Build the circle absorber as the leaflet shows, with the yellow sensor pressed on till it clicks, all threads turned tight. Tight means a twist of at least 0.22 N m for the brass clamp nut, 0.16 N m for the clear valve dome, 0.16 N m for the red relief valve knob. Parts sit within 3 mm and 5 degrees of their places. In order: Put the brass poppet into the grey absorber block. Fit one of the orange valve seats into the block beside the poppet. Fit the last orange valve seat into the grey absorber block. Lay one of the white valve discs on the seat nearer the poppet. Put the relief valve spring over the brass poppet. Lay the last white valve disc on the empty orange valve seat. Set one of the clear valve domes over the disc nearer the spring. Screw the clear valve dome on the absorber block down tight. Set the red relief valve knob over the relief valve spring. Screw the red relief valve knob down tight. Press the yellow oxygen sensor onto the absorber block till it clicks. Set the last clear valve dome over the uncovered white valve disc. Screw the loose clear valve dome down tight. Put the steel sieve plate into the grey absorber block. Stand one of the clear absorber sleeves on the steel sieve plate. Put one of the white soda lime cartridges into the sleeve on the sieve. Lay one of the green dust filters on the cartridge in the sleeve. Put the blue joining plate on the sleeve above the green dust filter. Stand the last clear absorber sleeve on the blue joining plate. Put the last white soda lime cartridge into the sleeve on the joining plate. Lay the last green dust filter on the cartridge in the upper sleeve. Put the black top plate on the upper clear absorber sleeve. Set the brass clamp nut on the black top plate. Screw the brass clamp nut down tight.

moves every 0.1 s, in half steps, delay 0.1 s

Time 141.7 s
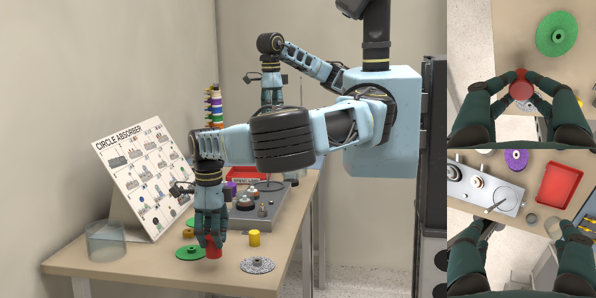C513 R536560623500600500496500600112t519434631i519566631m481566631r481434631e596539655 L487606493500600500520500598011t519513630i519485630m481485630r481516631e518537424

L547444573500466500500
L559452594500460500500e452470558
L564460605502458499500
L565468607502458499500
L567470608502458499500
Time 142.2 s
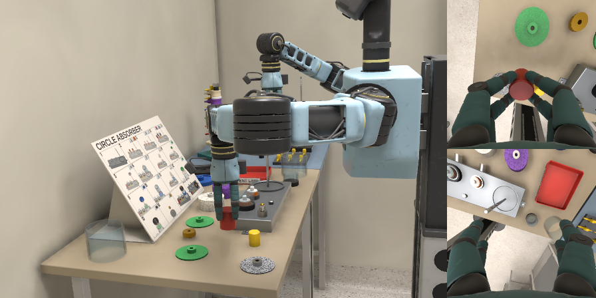C513 R536560623500600500496500600112t519434631i519566631m481566631r481434631e596539655 L497596511500600500493500600011t519513630i519485630m481485630r481516631e509532436

L567472608502458499500
L568474609502458499500
L568476609502458499500e463472616
L567480608502460499500
L561492598502462499500
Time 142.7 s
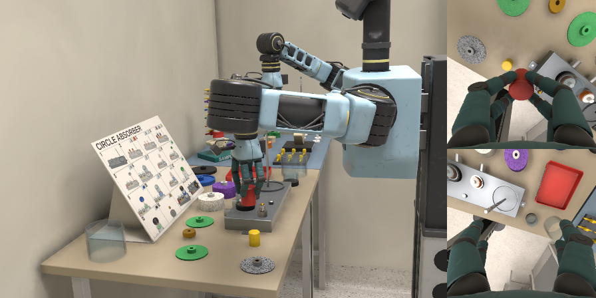C513 R536560623500600500496500600112t519434631i519566631m481566631r481434631e596539655 L511591534500600500464500593011t519513630i519485630m481485630r481516631e500527459

L551508582502468499500
L536524554502476499500
L520532528502484499500
L509526509502490499500
Lt499488495i501522489r501476488
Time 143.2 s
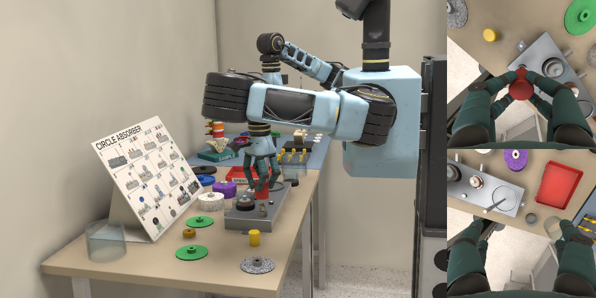C513 R536560623500600500496500600112t519434631i519566631m481566631r481434631e596539655 L518595545500600500449500586011t519513630i519485630m481485630r481516631e498527472

hold
hold
Li501522489m501522490r501477489
L501500497
hold
hold
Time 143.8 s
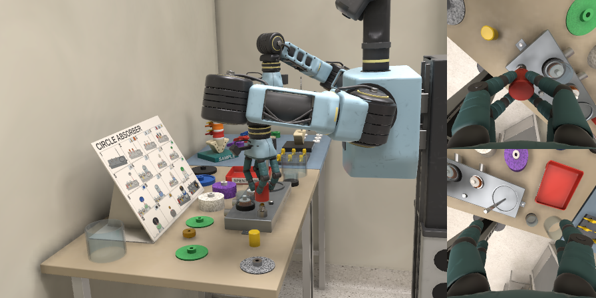C513 R536560623500600500496500600112t519434631i519566631m481566631r481434631e596539655 L518596545500600500448500585011t519513630i519485630m481485630r481516630e498527472

L500500496
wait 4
L501500497
L501502497501500502500
L501506497
L501510497
L501512497
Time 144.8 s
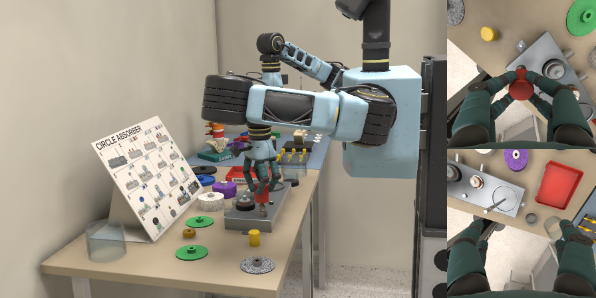C513 R536560623500600500496500600112t519434631i519566631m481566631r481434631e596539655 L518597545500600500448500585011t519513630i519485630m481485630r481516630e498528472

L501512497
L501512497
L501512497
L501512497
L501512497
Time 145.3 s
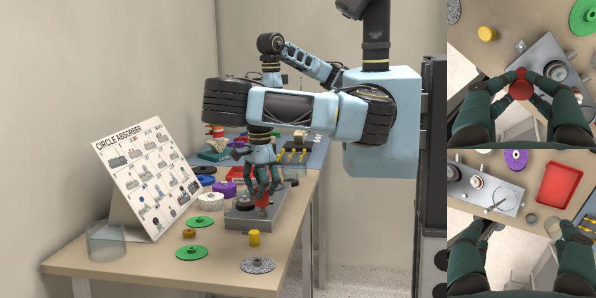C513 R536560623500600500496500600112t519434631i519566631m481566631r481434631e596539655 L518600545500600500448499585011t519513630i519485630m481485630r481516630e498529472

L501512497
L503512497
L504512498
L504512498i501522489m501522489r501477488
L502512499
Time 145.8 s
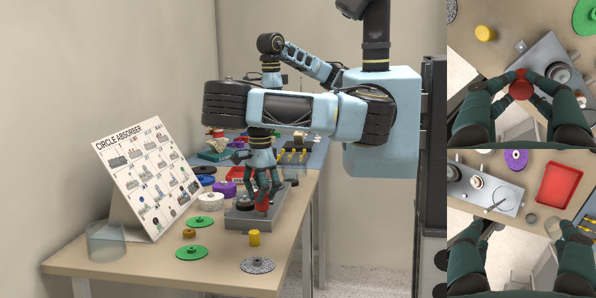C513 R536560623500600500496500600112t519434631i519566631m481566631r481434631e596539655 L518602545500600500448500586011t519513630i519485630m481485630r481516630e498530473

L501512497
L501510497
L501508497
L501508497
L501506497
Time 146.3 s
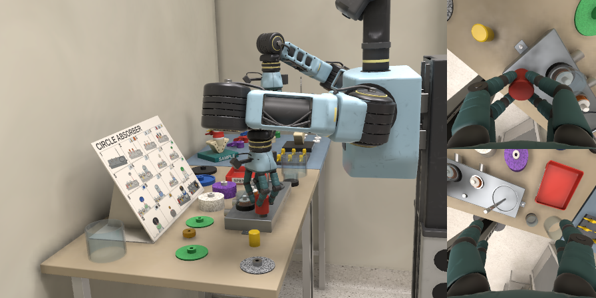C513 R536560623500600500496500600112t519434631i519566631m481566631r481434631e596539655 L518605545499600500448499586011t519513630i519485630m481485630r481515630e498532473

L501506497
L501508497
L501510497
L501500497t499489496i501521490m501521490r501477489
hold
hold
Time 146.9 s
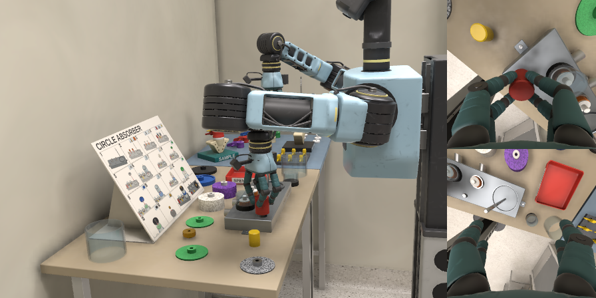C513 R536560623500600500496500600112t519434631i519566631m481566631r481434631e596539655 L518605545500600500448499586011t519513630i519486630m481485630r481516630e498532473

L501500497i501521489m501521490r501476488
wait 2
L501500497500546500500i501521489m501521490r501476488
L501500497500592500500i501521489m501521490r501476488
L501500497500628500500i501521489m501521490r501476488
L501500497501640502500i501521489m501521490r501476488
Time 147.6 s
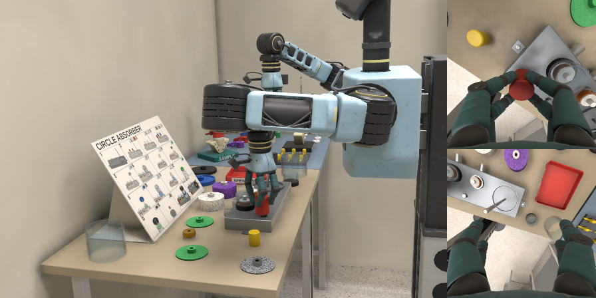C513 R536560623500600500496500600112t519434631i519566631m481566631r481434631e596539655 L518605545500600500476500597011t519513630i519486630m481485630r481516630e498532473

L501500497501644502500i501521490m501521490r501476488
L501500497501646502500e501498502
L501500497499646503500
L501500497499644503500
L500500496499644503500
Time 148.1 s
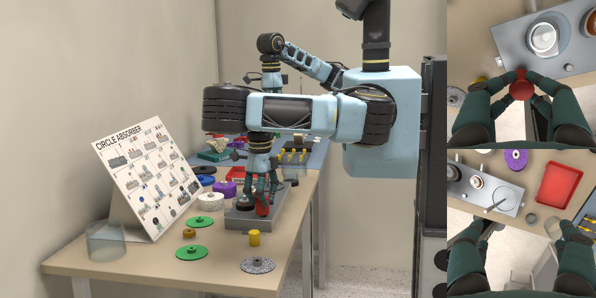C513 R536560623500600500496500600112t519434631i519566631m481566631r481434631e596539655 L518605545500600500563500578011t519513630i519486630m481485630r481516630e498533473

L500500496500644500500i501521489m501521490r501476488
L500500496500646500500i501521489m501521490r501476488
L500500496500646500500i501521489m501521490r501476488
L500500496501644502500i501521489m501521490r501476488e500498500
L500500496501644502500i501521489m501521490r501476488
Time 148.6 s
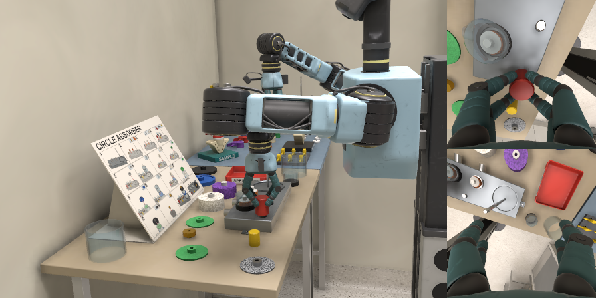C513 R536560623500600500496500600112t519434631i519566631m481566631r481434631e596539655 L518605545500600500597500475011t519514630i519486630m481485630r481516630e497534473

L500500496499644503500i501521489m501520490r501476488
L500500496499644503500i501521489m501521490r501476488
L500500496498644501500i501521489m501521490r501476488
L500500496500638500500i501521489m501521490r501476488
L498500496500600500500i501521489m501521490r501476488
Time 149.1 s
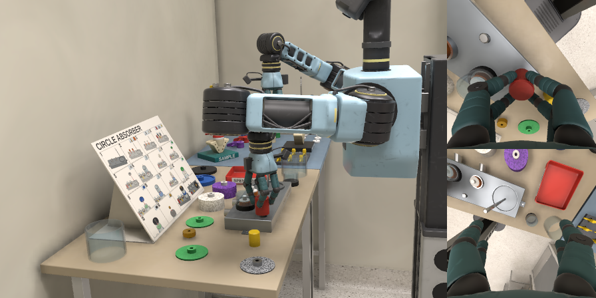C513 R536560623500600500496500600112t519434631i519566631m481566631r481434631e596539655 L518605545500600500528500404011t519513630i519486630m481485630r481516630e497534473

Li501521489m501521490r501476488
Li501522489m501521490r501476488
Li501522489m501521490r501476488
Li501522489m501521490r501476488
Li501522489m501521490r501476488
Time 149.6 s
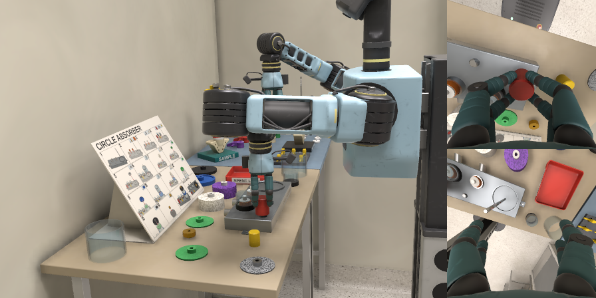C513 R536560623500600500496500600112t519434631i519566631m481566631r481434631e596539655 L518605545500600500495500400011t519513630i519486630m481485630r481516630e497534473

L501500497500500500500i501522489m501521490r501476488
Li501522489m501521490r501476488
Li501522489m501521490r501476488
Li501521489m501521490r501476488
Li501521489m501521490r501476488
Li501521489m501521490r501476488
Li501521489m501521490r501476488
Li501521490m501521490r501476488
Lt499492497i501515494m501515494r501483493
Lt500498499i500505498m500504498r500495498
Lt500501500i500499500m500499500r500501500
Lt500503500i500497500m500497500r500503500
Lt500507500i500495500m500495500r500505500
Lt499510500i500492500m500491500r500509500
Lt499511500i500491500m500490500r500509500
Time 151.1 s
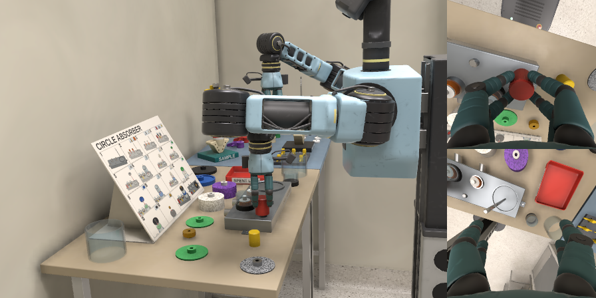C513 R536560623500600500496500600112t519434631i519566631m481566631r481434631e596539655 L518606545500600500495500400021t519518631i519481631m481481630r481520630e497534473

Lt500505501i500495501m500495501r500504501
L501498497500490500500m500499501
L501498497500450500500t500499500
L501500497500408500500i500501500r500499500
L501500497500376500500
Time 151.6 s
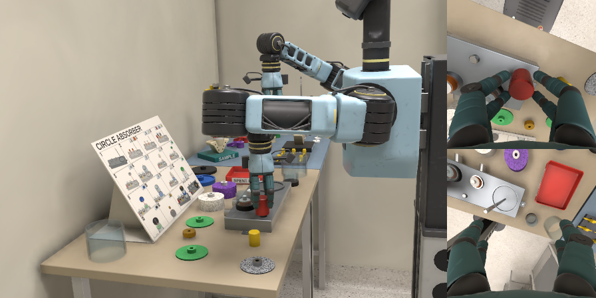C513 R536560623500600500496500600112t519434631i519566631m481566631r481434631e596539655 L518606545500600500517500402034t519525631i519475631m481475631r481525631e497534473

L501500497502364499500
L501498497502360499500
L501500497502360499500e501498502
L501500497500360500500
L501500497500360500500
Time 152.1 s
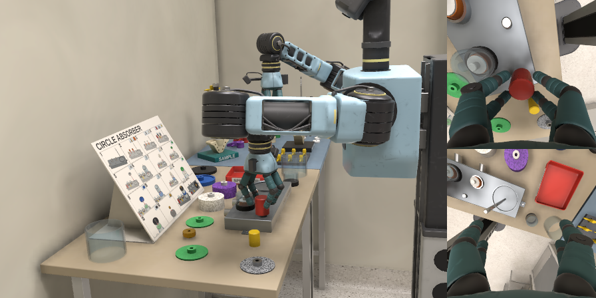C513 R536560623500600500496500600112t519434631i519566631m481566631r481434631e596538655 L518606545500600500592500460033t518525631i519475631m481475631r481525631e497535473

L501498497500360500500
L501498497502360499500
L501500497502360499500e501500502
L501500497502360499500
L501500497500360500500
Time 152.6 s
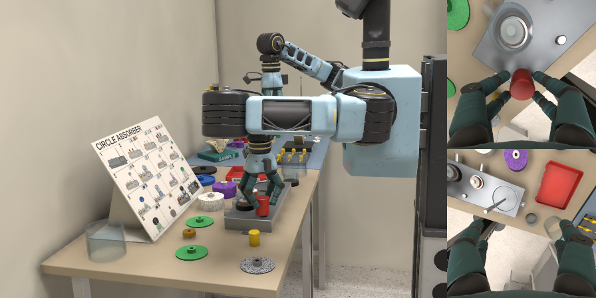C513 R536560623500600500496500600112t519434631i519566631m481566631r481434631e597538655 L518606545500600501583500556033t518525631i519475631m481475631r481525631e497535473

L501498497500358500500
L501498497500358500500e500498500
L501500497502358499500
L503500497502360499500
L504500498500360500500
